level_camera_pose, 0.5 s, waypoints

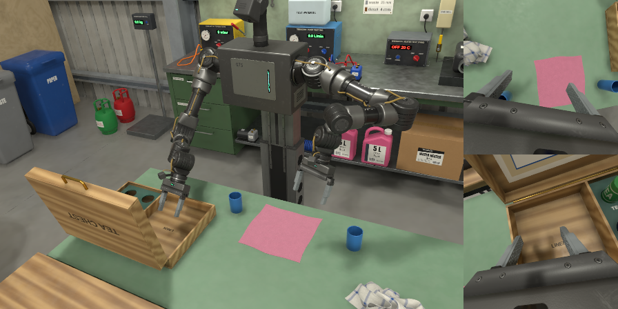R -343 967 1183, -35 77 -53, -84 0 54, 75. L 196 844 1070, -32 90 -28, -66 0 75, 110. Base. Camera 1102, -5 52 85, 100 9 0
R414742546465577447416500554075 L549711517468590472434500575110 B500500500

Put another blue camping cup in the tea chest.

R444741526475577441408500540075
